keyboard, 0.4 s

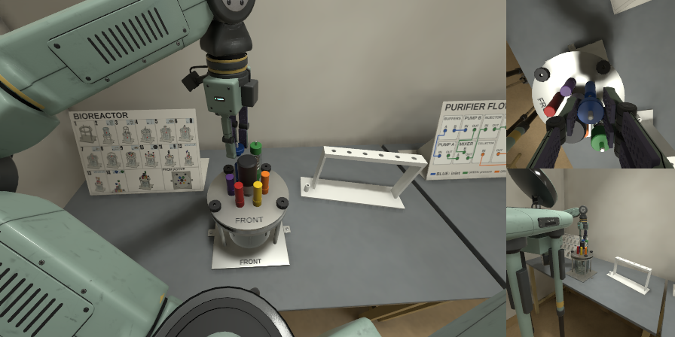R -40 249 326, 0 100 0, 29 0 96, 30. Base. Head -21 45. Camera 1352, 0 70 71, 100 0 0

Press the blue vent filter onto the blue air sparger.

> f10 x30
